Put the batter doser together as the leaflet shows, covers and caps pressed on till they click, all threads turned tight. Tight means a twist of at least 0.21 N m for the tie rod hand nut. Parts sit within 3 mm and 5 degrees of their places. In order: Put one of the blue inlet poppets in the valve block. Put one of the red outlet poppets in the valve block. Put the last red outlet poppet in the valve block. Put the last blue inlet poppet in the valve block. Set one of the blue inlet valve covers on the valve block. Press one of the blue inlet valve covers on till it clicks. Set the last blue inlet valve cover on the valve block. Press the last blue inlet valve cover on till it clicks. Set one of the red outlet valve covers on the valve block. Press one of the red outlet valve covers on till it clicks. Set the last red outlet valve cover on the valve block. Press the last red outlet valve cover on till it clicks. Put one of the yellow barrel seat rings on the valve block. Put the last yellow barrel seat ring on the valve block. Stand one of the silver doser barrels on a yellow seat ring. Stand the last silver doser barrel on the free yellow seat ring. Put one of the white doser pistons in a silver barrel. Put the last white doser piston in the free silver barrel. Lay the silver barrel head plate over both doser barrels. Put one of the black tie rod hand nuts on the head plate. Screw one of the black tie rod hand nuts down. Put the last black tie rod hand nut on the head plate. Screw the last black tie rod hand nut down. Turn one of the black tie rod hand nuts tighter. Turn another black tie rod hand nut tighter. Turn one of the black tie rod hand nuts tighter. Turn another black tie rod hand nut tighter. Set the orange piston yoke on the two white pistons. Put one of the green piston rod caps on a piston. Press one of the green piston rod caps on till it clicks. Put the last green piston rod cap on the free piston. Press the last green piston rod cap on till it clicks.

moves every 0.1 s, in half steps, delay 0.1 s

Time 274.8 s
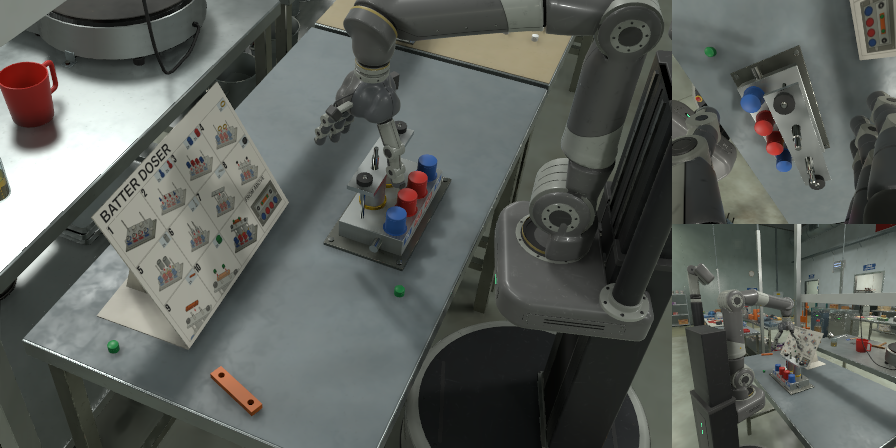C544 R522751550500600500434500575153t500412678i530594677m500589679r470592678e620672539

Rt500494498
R496496495500498500500t500507499i500490500m500492499r500491500
R490490483500496500500t500513500i500487500m500488500r500487500
R479492463500490500500i500488500
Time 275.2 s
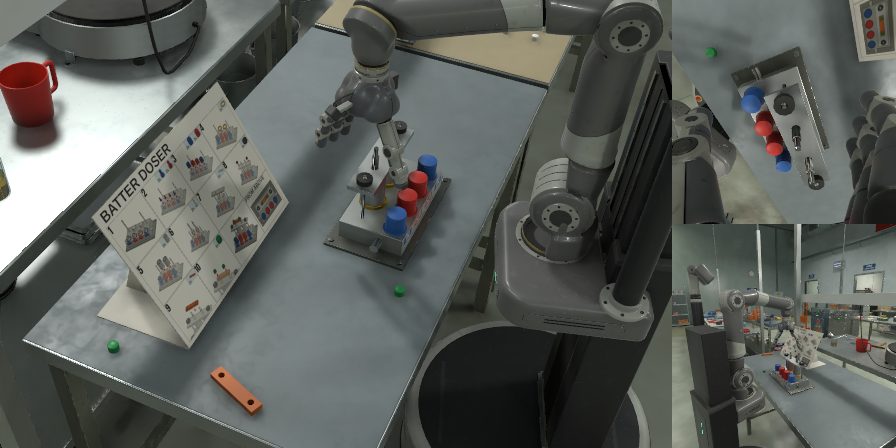C544 R521750548500600500433500574145t500414677i530583678m500583679r470583679e619671539

R467504442500482500500t500509499i500489500m500489500r500489500
R458516427500474500500t500507499i500488500m500489500r500489500
R452526419500468500500t500507500i500488500m500489500r500488500
R449530413501464502500t500507500i500488500m500489500r500489500
